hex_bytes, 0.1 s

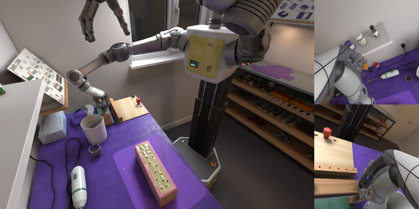R -346 541 746, -1 100 1, 100 1 -5, 19, tips 15 32 134, 25 68 136, 6 66 135, -11 46 60. L -149 81 493, 0 100 0, 74 0 67, 104, tips 9 10 133, 25 -112 135, 6 -113 135, -11 -113 131. Base. Camera 687, -1 58 82, 100 1 0

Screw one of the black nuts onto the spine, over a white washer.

8008008007FC80AAB1F64800800800800800800800800800800800800800800800800800800000800800800800800800800800800800800800800800800
